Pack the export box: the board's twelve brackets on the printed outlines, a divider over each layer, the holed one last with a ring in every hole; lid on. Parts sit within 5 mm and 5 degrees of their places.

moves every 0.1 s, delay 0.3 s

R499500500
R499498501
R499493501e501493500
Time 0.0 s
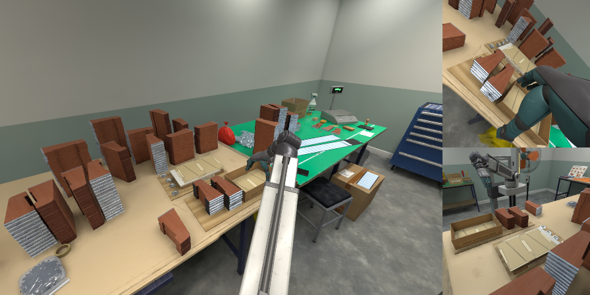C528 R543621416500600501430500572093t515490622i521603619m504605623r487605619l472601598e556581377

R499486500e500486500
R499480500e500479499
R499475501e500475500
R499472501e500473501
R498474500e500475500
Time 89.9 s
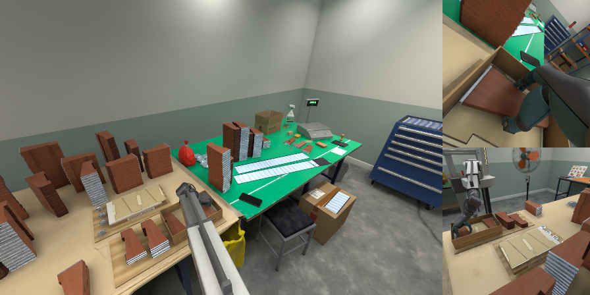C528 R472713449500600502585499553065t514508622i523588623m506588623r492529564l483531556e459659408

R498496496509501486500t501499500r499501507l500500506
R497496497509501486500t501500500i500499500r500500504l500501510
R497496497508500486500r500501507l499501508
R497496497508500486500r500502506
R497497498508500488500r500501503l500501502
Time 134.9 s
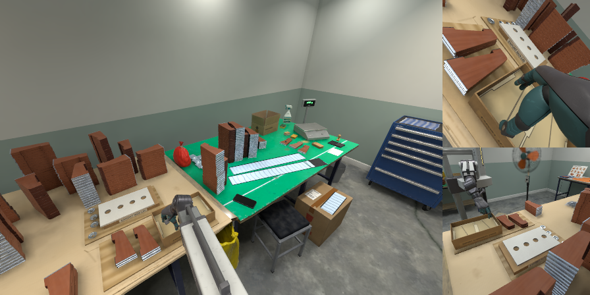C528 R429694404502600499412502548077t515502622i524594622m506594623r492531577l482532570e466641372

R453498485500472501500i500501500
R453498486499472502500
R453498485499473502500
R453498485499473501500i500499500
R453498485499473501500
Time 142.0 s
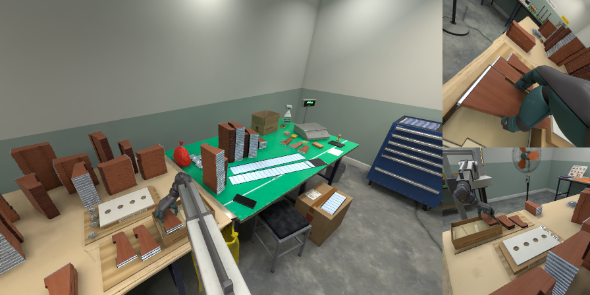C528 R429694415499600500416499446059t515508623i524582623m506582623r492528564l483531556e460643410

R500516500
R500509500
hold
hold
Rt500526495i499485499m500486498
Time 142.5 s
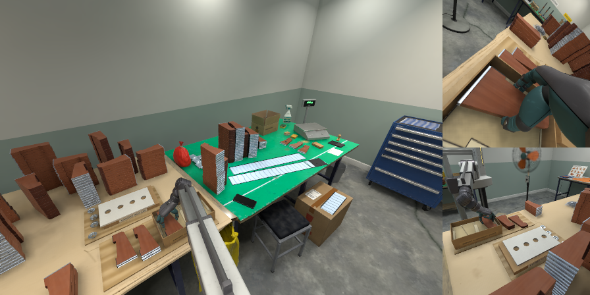C528 R429704415500600500416500446059t515508623i524582623m506582623r492528564l483531556e459650410

Rt500509499i500495500m500495499
Rt500499500i500501500m499500500r500500501
Rm499500500r500500501
Rt500499500m500501500r500500499
Ri500501500r500500499
Rt501498500i500503500m500503500
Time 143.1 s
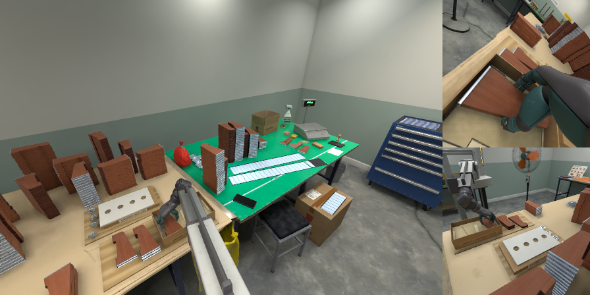C528 R429704415500600500416500446063t514506623i524584623m506584623r492528565l483531556e459651410

Rt501498499i500505500m500504500r500500503l500499503
Rt501500499m500503500l499500505
Rt500501499i500501500r499502508l499501510
R500500501499500500500t500502500r499502507l499501507
R500499502497500504500r499501505l500501503
R501498503495500508500r500501503l500501502
R503497504494500510500r500501503l500501502
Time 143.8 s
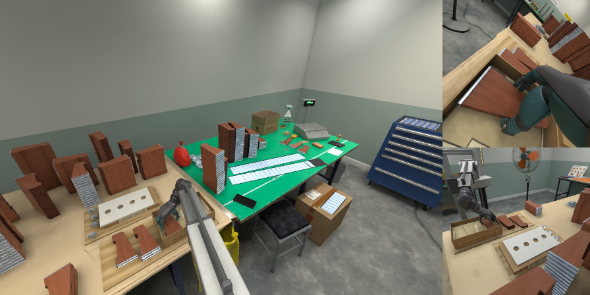C528 R429704415500600500416500446069t515505622i524589623m506588623r492529572l482531564e459651410

R503496504492500512500r500501503l500501505
R503496505491501514500
R503497505491501514500
R503497505491500514500
R502497505491500514500
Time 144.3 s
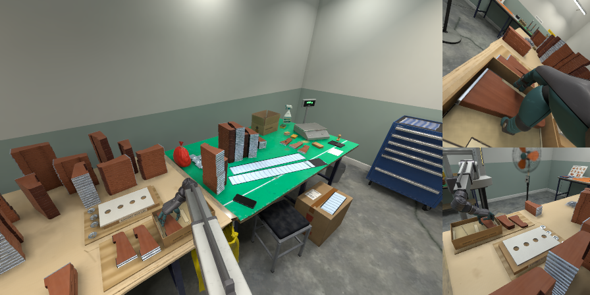C528 R429702416480597487418476447068t515506622i524589623m506588623r491531578l482532569e468656417

R502497504492500513500
R501497503494500510500
R498499500496500506500
R495500498498500504500
R493500496499500502500
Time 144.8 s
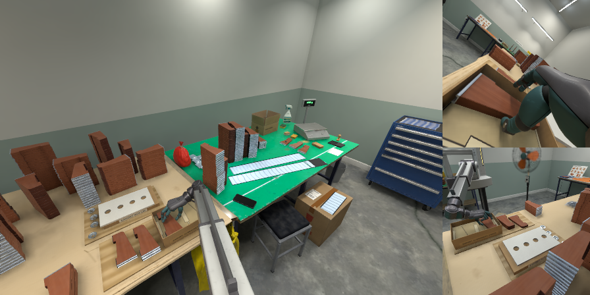C528 R430700418459587474427451452068t515506622i524589623m506588623r491531578l482532570e475664423

R491500495
R491500494t500501500
R492500495
R495500498
hold
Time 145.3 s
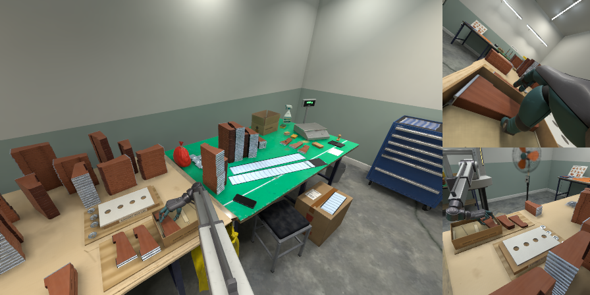C528 R427700416455584471429446454068t515506622i524589623m506588623r491531578l482532570e474667423

R499500500
Rt500502500
R500500500
hold
R500500499
R500500499
hold
Rt500502499
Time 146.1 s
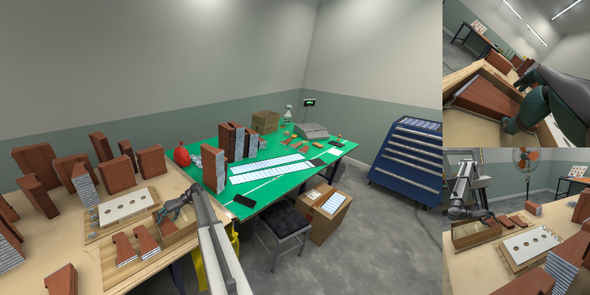C528 R425700415455584471429446454068t515506622i524589623m506588623r491531578l482532570e472667421

hold
R500499500500500499500t500499500i500502500m500502500
R502494501504500493500t500495500i500505499m500505500
R502488502508500487500t500494500
R496483498511500481500t500496500
R487482493513500479500
R470487483510500484500
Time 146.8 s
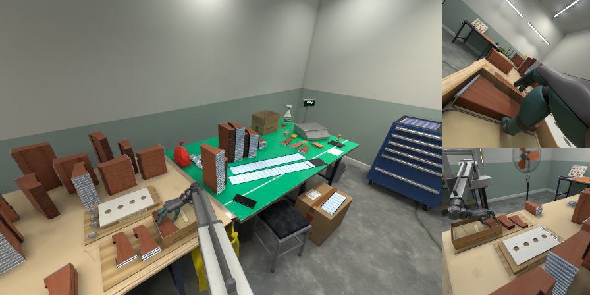C528 R426698415461589475426454452073t515504622i524592622m506592623r491531578l482532570e471660420

R455494474506500490500
R448498470504500493500
R447498469504500495500
R447498469503501496500
R448499469503501496500
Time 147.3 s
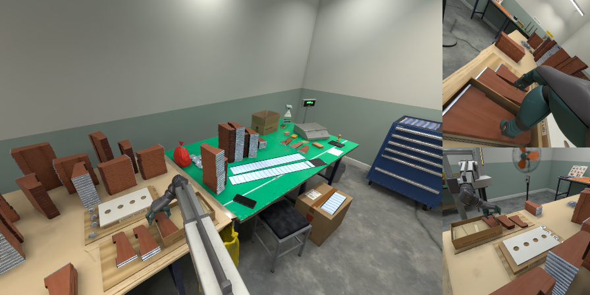C528 R412692407488599492417485447077t515502622i524593622m506593623r491531578l482532570e447644405

R448502470503500495500
R451508472503500496500
R465525480502500498500
R482541489501500499500
R494541496
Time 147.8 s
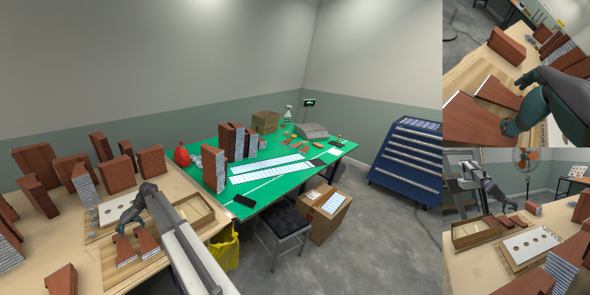C528 R387692391497600497416496447077t515502622i524593622m506593623r491531578l482532570e425641391

R499531500
R501517501
hold
hold
hold
